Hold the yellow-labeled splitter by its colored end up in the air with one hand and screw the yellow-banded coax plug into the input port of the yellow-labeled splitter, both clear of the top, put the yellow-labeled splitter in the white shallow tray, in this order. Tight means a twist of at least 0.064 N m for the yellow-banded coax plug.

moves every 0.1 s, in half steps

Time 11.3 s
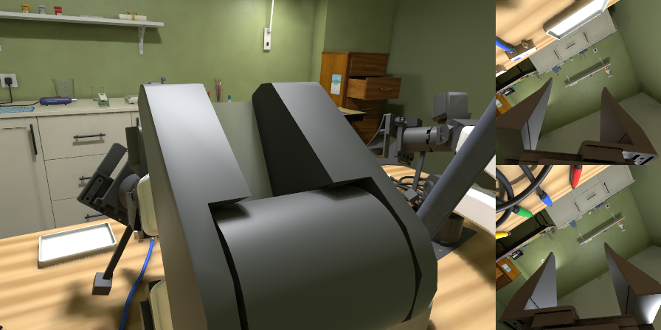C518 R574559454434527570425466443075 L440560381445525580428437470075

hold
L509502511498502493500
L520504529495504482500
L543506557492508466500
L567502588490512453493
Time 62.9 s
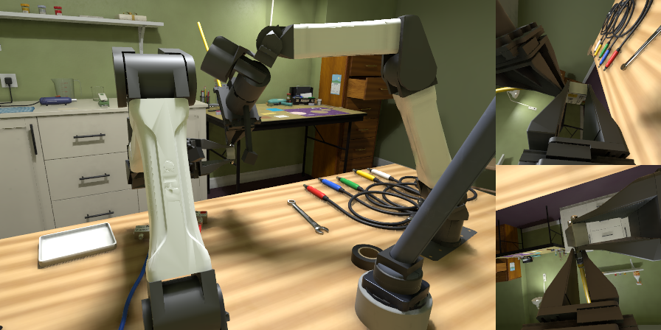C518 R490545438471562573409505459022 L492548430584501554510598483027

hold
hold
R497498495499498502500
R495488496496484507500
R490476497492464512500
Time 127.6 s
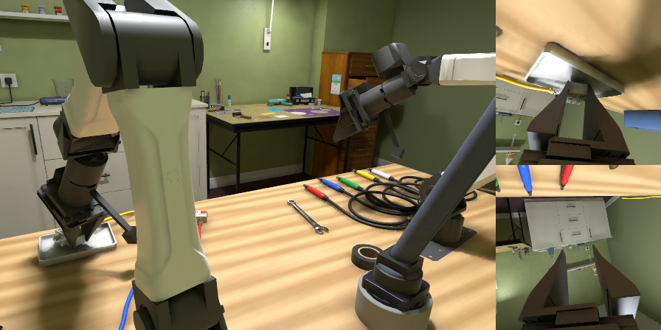C518 R557547460434557549440500420041 L419585393453583531448502415027

L483510514
L483506515499500504500
L486508512
hold
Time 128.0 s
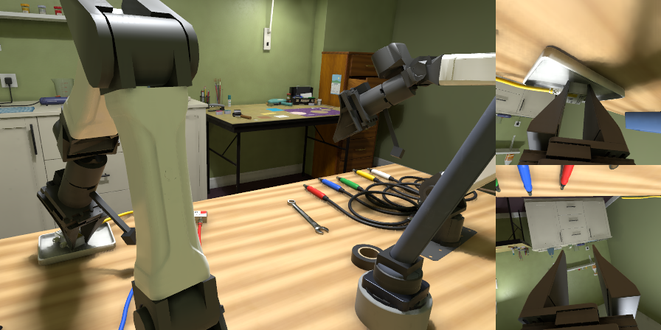C518 R557547460434557549440500420041 L418586394453583531448502415027

hold
hold
hold
L500500500500500500500
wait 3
L500500500500500500517
hold
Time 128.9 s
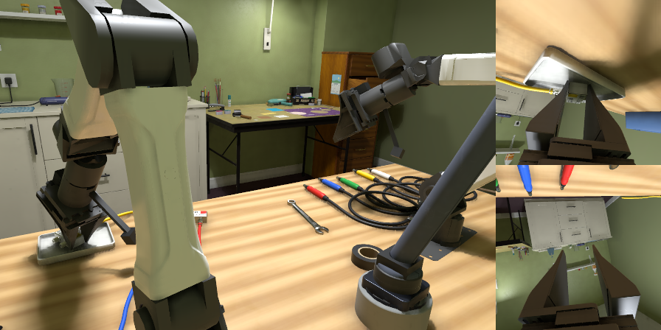C518 R557547460434557549440500420041 L418586394453582531448502415040

hold
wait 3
L503500499
L512494487496500499500
L527486475493498496500
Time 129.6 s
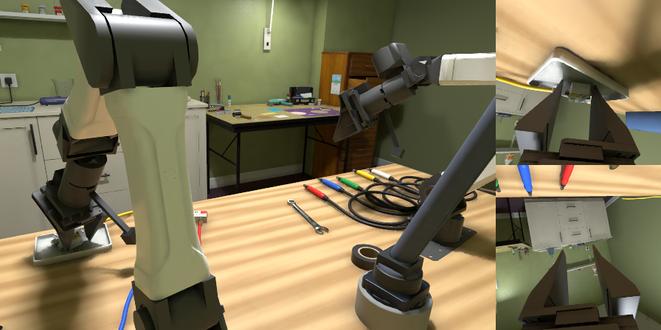C518 R557547460434557549440500420041 L418586394453582531448502415044

L539464464495498496500
L549440457497496497500
L549418457505498504500
L543406463512498508500
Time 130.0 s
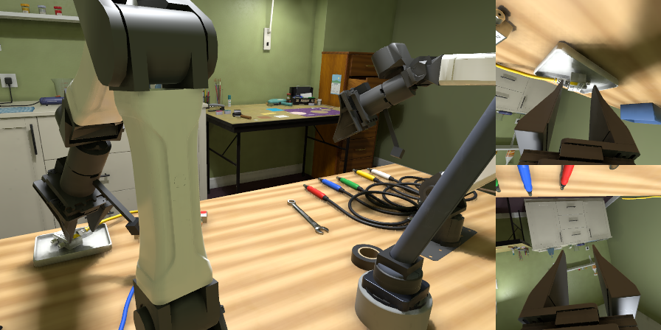C518 R557547460434557549440500420041 L423577390452582532448503415044

L539408464515498513500
L535414463517498514500
L534424465517498514500
L532434466517498512500
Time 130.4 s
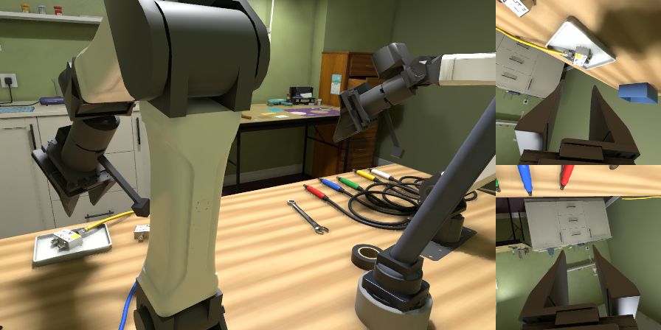C518 R557547460434557549440500420041 L426562386445573541447508415044

L529450469513498511500
L525466474510498507500
L519486479
hold
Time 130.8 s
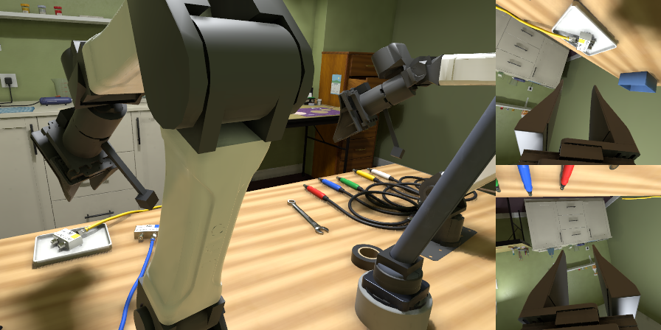C518 R557547460434557549440500420041 L428554384441566546447511416044

hold
hold
hold
hold
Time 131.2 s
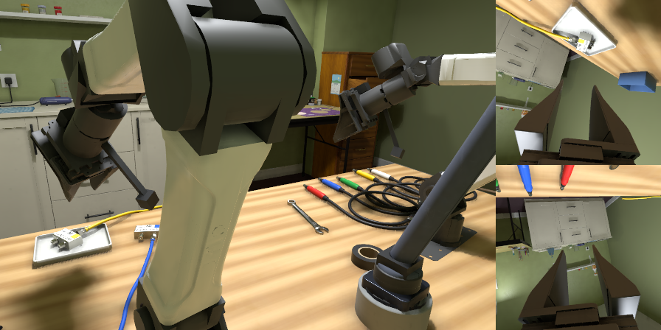C518 R557547460434557549440500420041 L429555384441566546447511416044

hold
hold
hold
hold
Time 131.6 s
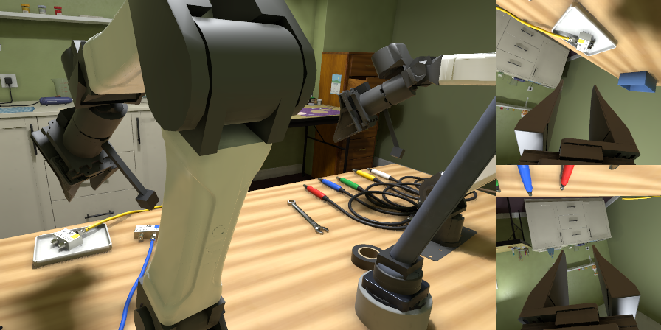C518 R557547460434557549440500420041 L429555384441566546447511416044

done
